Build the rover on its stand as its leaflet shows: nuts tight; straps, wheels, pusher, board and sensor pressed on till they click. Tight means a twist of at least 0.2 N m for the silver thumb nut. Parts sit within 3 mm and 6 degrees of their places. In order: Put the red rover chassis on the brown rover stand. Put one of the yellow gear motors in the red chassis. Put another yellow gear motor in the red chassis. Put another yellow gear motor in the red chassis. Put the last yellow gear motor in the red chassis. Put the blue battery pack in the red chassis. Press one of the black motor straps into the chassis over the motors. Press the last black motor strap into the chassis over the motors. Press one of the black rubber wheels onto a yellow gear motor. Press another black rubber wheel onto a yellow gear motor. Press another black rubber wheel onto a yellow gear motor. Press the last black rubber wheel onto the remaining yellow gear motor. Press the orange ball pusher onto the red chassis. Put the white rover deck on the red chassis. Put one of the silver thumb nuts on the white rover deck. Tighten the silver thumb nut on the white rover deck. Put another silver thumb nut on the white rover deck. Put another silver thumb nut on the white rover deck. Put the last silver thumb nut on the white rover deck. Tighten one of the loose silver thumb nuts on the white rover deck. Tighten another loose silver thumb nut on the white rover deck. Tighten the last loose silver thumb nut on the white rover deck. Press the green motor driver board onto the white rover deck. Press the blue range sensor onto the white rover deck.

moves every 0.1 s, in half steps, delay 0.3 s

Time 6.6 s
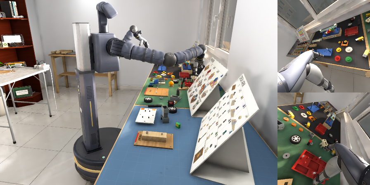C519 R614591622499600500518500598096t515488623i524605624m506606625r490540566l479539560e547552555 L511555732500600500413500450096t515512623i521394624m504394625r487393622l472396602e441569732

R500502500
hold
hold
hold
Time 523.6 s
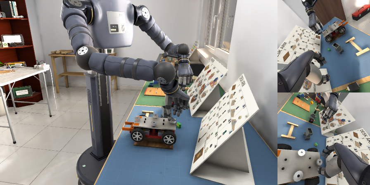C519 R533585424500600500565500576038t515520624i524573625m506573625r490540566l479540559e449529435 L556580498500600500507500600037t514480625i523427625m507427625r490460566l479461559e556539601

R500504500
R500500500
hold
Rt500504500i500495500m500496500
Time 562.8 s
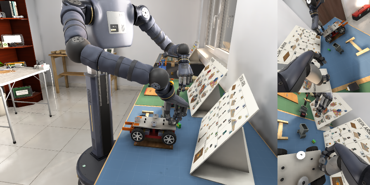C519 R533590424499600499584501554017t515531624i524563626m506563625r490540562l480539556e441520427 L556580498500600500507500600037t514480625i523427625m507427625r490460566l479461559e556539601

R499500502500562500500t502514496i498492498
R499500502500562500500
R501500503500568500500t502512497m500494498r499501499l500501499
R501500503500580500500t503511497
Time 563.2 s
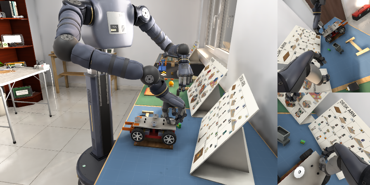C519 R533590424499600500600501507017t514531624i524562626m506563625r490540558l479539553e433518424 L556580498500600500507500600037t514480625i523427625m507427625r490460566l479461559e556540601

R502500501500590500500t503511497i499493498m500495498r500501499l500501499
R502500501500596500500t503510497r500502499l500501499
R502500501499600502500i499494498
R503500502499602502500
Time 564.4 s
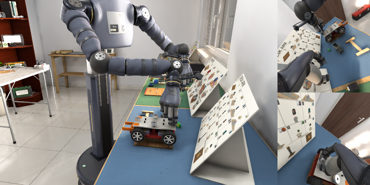C519 R533590424501600500455501411017t513530624i524562625m506563625r490543556l478542551e467534452 L556580498500600500507500600037t514480625i523427625m507427625r490460566l479461559e556539601

R501498503502524501500t504513496
hold
Rt504512497
Rt504511497
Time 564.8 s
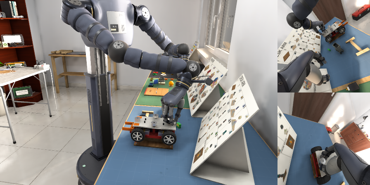C519 R534590424500600500418500443017t514531624i524562626m505564626r490543556l478542551e478525457 L556580498500600500507500600037t514480625i523427625m507427625r490460566l479461559e556539601

Rt503511497
Rm501494498
hold
hold
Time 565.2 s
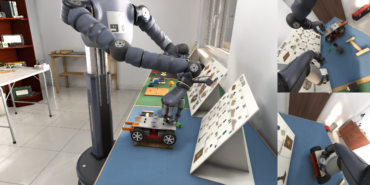C519 R533590424500600500417500445017t515531624i524563626m505563626r490543556l478542551e479524457 L556580498500600500507500600037t514480625i523427625m507427625r490460566l479461559e556539601

R502498501500498500500t502506499i499496499m500497499
R502498501500496500500t500501500i500499500m499499500e498496492
R502496501500490500500t500499500i500501500m499501500e492496483
R502496501502480501500t500498500i500502500m500502500e480506479
R502496501502450501500t500496500i500503500m500503500
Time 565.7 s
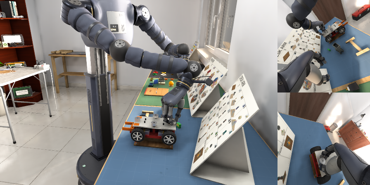C519 R533590424500600500417500444018t515531624i524563626m506564626r490543556l478542551e479524457 L556580498500600500507500600037t514480625i523427625m507427625r490460566l479461559e556539601

R499500502502422501500t500494500i500507499m500505499r500499501l500499501
R496500502501406498500t500493500i500508499m500507499r500499502
R494502501502400501500i499506500r500498506l500499504
R497500501502398501500t500497500m501503500r500499504e417492437
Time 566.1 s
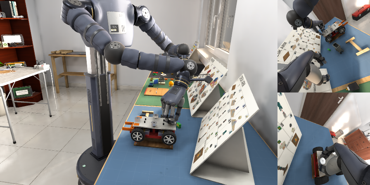C519 R534589424500600500443500418026t515526624i524567626m506568626r490543556l478541551e469528448 L556580498500600500507500600037t514480625i523427625m507427625r490460566l479461559e556540601

R499500502500398500500m501500500r500499507l501499506
R497500501501398498500i500499500m500499500l501500503e418474443
R497500501503398499500r500499504l500500503
R498498499503398499500l500500502
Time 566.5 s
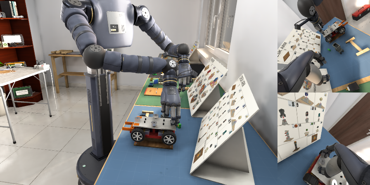C519 R533590424499600500516500401037t515522624i523574626m506574625r490541562l478540555e451527435 L556580498500600500507500600037t514480625i523427625m507427625r490460566l479461559e556539601

R499500497501400498500e446458462
R499500497501408498500
R499498497503420499500l501499501
R502498497503428499500
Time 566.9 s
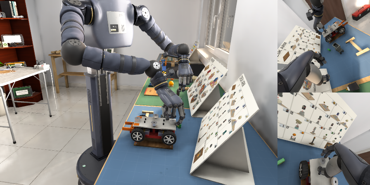C519 R533590425498600500575501433036t515521624i524573626m506573625r490540566l478540559e439522427 L556580498500600500507500600037t514480625i523427625m507427625r490460566l479461559e556539601

R503496495501438498500
R503496495501446498500
R503498495501448498500
R502498497501446498500
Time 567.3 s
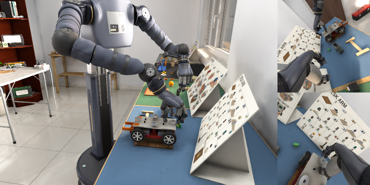C519 R532590425499600499600501492036t515521624i524573626m506573625r490540566l479539560e435511421 L556580498500600500507500600037t514480625i523427625m507427625r490460566l479461559e556539601

R502498497500442500500
R501500498500438500500e523544524
R502500501500434500500e537550532
R499502502500422500500
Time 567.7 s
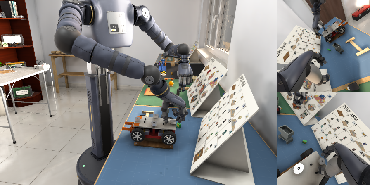C519 R533590424499600499594501533036t515521624i524573626m506573625r490540566l479539560e438512423 L556580498500600500507500600037t514480625i523427625m507427625r490460566l479461559e556539601

R501500498500412500500
R503500499500428500500
R502502501500456500500
R500502500499480502500
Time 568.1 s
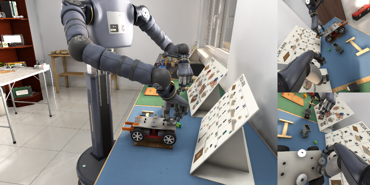C519 R533590423500600500561500579036t515521624i524573626m506573625r490540566l479539560e451519430 L556580498500600500507500600037t514480625i523427625m507427625r490460566l479461559e556539601

hold
hold
hold
hold
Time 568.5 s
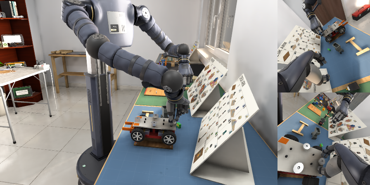C519 R533590424500600500544500590036t515521624i524573626m506573625r490540566l479539560e460518434 L556580498500600500507500600037t514480625i523427625m507427625r490460566l479461559e556539601

hold
hold
hold
hold
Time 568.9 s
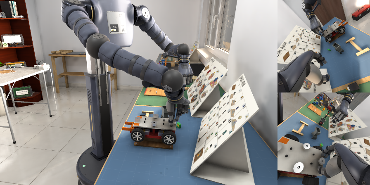C519 R533590424500600500544500590036t515521624i524573626m506573625r490540566l479539560e460518435 L556580498500600500507500600037t514480625i523427625m507427625r490460566l479461559e556539601

Rt500508500i500490500m500491500
Rt501503500i500497500m500498500
R500500500501502498500t501514497i499492498m500493498r500501498l500501498
Rt500504500i500495500m500494500r500501500l500501500
R497500501500506500500m500496500r500500501
R499500502500514500500t500495501i500502500m500496501l500499501
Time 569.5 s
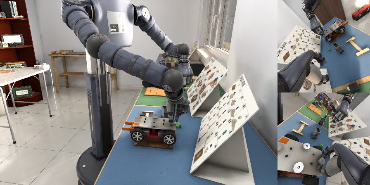C519 R533590424500600500544501590026t515526624i524567626m506568626r490540566l479539560e460518434 L556580498500600500507500600037t514480625i523427625m507427625r490460566l479461559e556539601

R498502499500532500500t501510497i499496498m500497498r500500499l500500499
R498502499500550500500t502521493i498490496m500491496r500500497l500500497
R497500501500568500500t503524492i499488496m500490495l501500497e419504467
R497498501500580500500t504524491i498487496m500489495r500500497l501500497
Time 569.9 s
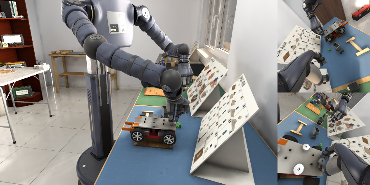C519 R533590424500600500552500585022t515528624i524565626m506563626r490540566l479539560e454519432 L556580498500600500507500600037t514480625i523427625m507427625r490460566l479461559e556539601

R496500502500578500500t504522492r500500497
R498500503500570500500t504521492m499490495r500500497l500500498
R500500504500564500500t504520493i498488496m499491496r500500497l500500498
R501500503498562499500t505519493r500500497l500501498
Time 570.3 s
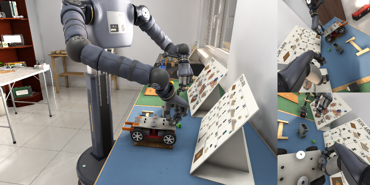C519 R533590424499600500588501548016t514532623i524564625m507562624r490540562l479539556e438519426 L556580498500600500507500600037t514480625i523427625m507427625r490460566l479461559e556539601

R501500503498560499500t505518494i499489497m500492497l500501498
R501500503501560498500m500493497r500501498l500501498
R501500503500564500500t504517494l500501498
R501500503500576500500t504516495i498490497m500494498r499501498
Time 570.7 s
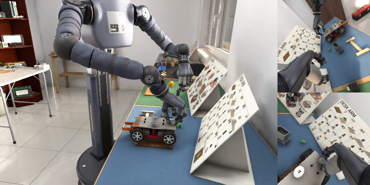C519 R533590424499600500600501507016t514532623i523564625m506562624r490540559l479540554e434517424 L556580498500600500507500600037t514480625i523427625m507427625r490460566l479461559e556539601

R502500504498588499500r499501499l500501499
R502500504497594501500t504515495
R505500503499598502500r500502499
R506500501499600502500i498491497m500495498e572534547
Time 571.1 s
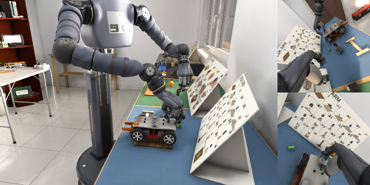C519 R532590424500600501591501458016t514531623i524564625m506562624r490541557l478541551e432522426 L556580498500600500507500600037t514480625i523427625m507427625r490460566l479461559e556539601

R503500502499600502500
R504498500499600502500
R504498500499602502500
R506498501499602502500t505517494i499491497e595494563
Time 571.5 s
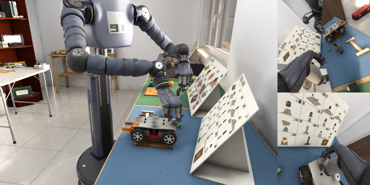C519 R533590424500600501540501408017t514531624i524563625m506562624r490543556l478542551e443532435 L556580498500600500507500600037t514480625i523427625m507427625r490460566l479461559e556539601

R506498501499598502500
R506500501501590503500e591462551
R504500500501584503500t506517494m499493497e588440540
R503498499499564502500
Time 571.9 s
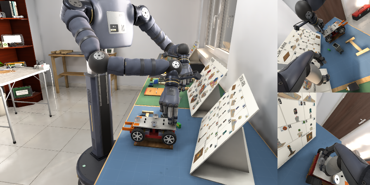C519 R533590424501600500458501409017t513531623i523563625m506562624r490543556l478542551e465533450 L556580498500600500507500600037t514480625i523427625m507427625r490460566l479461559e556539601

R503498499500530500500t507517495i498489497m500492497
hold
Rt506518494i498488496
hold
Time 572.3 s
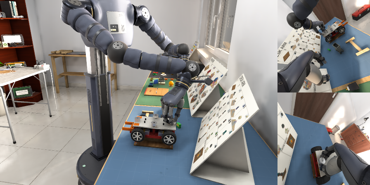C519 R533591424500600500417500444017t514532623i524564625m505563624r490543556l478542551e478525457 L556580498500600500507500600037t514480625i523427625m507427625r490460566l479461559e556539601

Rt505517494
hold
hold
hold
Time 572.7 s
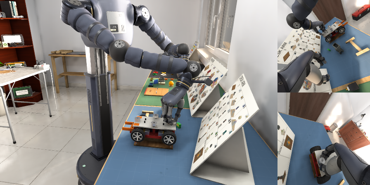C519 R533590424500600500417500444017t515532623i524564625m506562624r490543556l478542551e478525457 L556580498500600500507500600037t514480625i523427625m507427625r490460566l479461559e556539601

Rt503509498i499494499m500496499e505490496
R503498499502498501500t500501500i500500501m500500501
R504496498500490500500t500498500i500501500m500501500
R503494499500478500500t500497499i500502499m500502499e481500474
R503496499502450501500t501496500i500503499m500503499e456500449
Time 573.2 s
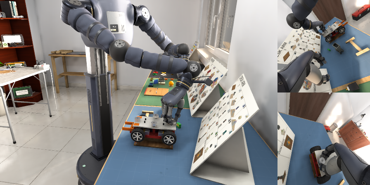C519 R533590425500600500417500444018t514531623i524565626m506563625r490543556l478542551e479524456 L556580498500600500507500600037t514480625i523427625m507427625r490460566l479461559e556539601

R500498500502422501500t500493501i500507500m500507500r500499502l500499501
R495502504502406501500t500493501i500506500m500507500r500497503l500500503e422506429
R495502504502400501500t500495501r500498506l500499504
R496500502502398501500i500501500m500502500r500499504l501497504
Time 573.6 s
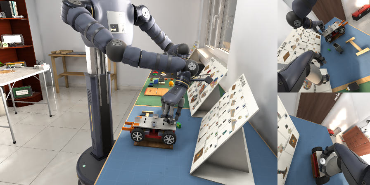C519 R534590424500600500436500424025t515528623i524568625m506567625r490543556l478542551e470525447 L556580498500600500507500600037t514480625i523427625m507427625r490460566l479461559e556539601

R497500501502396501500l501498505
R498500499500396500500t501499500m500499500r500500502
R498498499501398498500r500500502
R498498499501398498500r500500502l500500502e432464458
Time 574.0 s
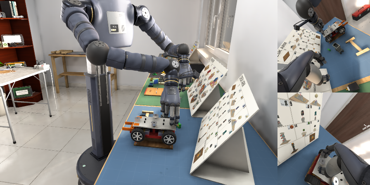C519 R533590425500600500496500400037t514522624i524573625m506574625r490540561l478540555e457524436 L556580498500600500507500600037t514480625i523427625m507427625r490460566l479461559e556539601

R499498497501398498500r500500502
R499498497503408499500r500500502
R500498496503422499500r500500502e485454479
R502498497501430498500
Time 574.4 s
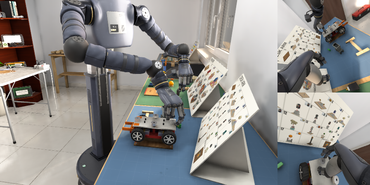C519 R533590425499600499575500434037t515521624i524573625m506573625r490540564l479539559e437516424 L556580498500600500507500600037t514480625i523427625m507427625r490460566l479461559e556539601

R503498495501448498500
R503500495501470498500
R502502497501486498500
hold
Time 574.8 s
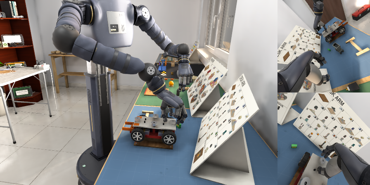C519 R532590425499600500598501481037t515521624i524573625m506573625r490540566l478539560e436509421 L556580498500600500507500600037t514480625i523427625m507427625r490460566l479461559e556539601

R500500500500500500500
hold
hold
hold
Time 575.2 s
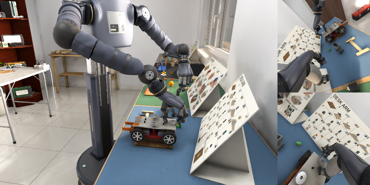C519 R533590424500600500600500495037t515521624i524573625m506573625r490540566l478539560e437507420 L556580498500600500507500600037t514480625i523427625m507427625r490460566l479461559e556539601

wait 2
Rt500508500i500492500m500492500
Rt500512500i500488500m500488500
R500498500500502500500t500503500i500499500m500499500
Rt501514496i499494498m500494498r500500498l501500498
R500500500500506500500t502522492i498490497m500490496r500500497l501500497
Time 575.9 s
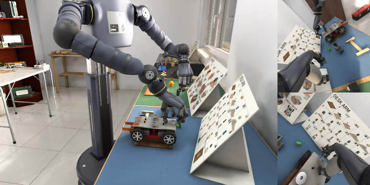C519 R533590424500600500600500495034t515522624i524571625m506571625r490540566l478539560e437507421 L556580498500600500507500600037t514480625i523427625m507427625r490460566l479461559e556539601

R500500500500514500500t503529489i498485496m500485495r500500497
R500500500500532500500t503528489i498487496m499487495r500500497l501500497
R501500503500550500500t503528488i498486495m499486494r500500497e496526507
R501500503499572502500r500500497l501500498
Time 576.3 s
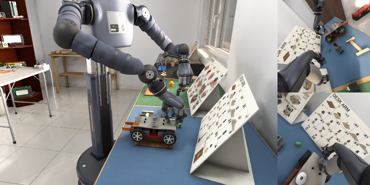C519 R533590424500600500600500493017t515531623i523564625m506564624r490540564l479539558e437507421 L556580498500600500507500600037t514480625i523427625m507427625r490460566l479461559e556539601

R502500501500588500500t503526490i498487496m500487495r500500497l500500498
R502500501500596500500t503524491i498488496m500488495l500500498e536544529
R502500501500598500500t503522491i498489496m500489495r500501497l500500498
R502500501499600502500t503520493i498490497m500490496l500501498e566532541
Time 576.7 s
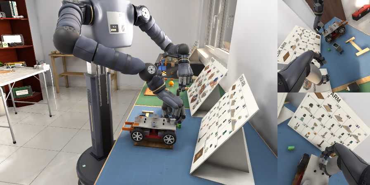C519 R533590424499600500591501458016t515533623i524563625m506564625r490540561l479539555e436513422 L556580498500600500507500600037t514480625i523427625m507427625r490460566l479461559e556540601

R502500501499596502500t503519493i498491497m500491496
R502500501499576502500t503518494r499501499
R502500501499556502500i499492498l500501499
R500500500499540502500r499501499
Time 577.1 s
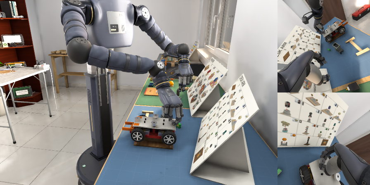C519 R533590425500600501530500405016t515532624i524563625m506564625r491541557l479540552e450523432 L556580498500600500507500600037t514480625i523427625m507427625r490460566l479461559e556539601

R499500502500530500500r500501499l500501499
R499500502502524501500r500502499e523498512
R499500502501520503500t504518494i498492497
R500500500499518502500
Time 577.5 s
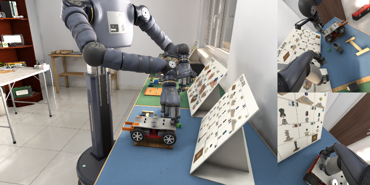C519 R533590425500600500491500400017t514532624i524563625m506564625r490542556l478541551e457526438 L556580498500600500507500600037t514480625i523427625m507427625r490460566l479461559e556539601

R500500500500518500500
R499500502500518500500t505519493i498491497m499490496
R499500502500518500500t506520493m499489496
R500500500500516500500i498490497
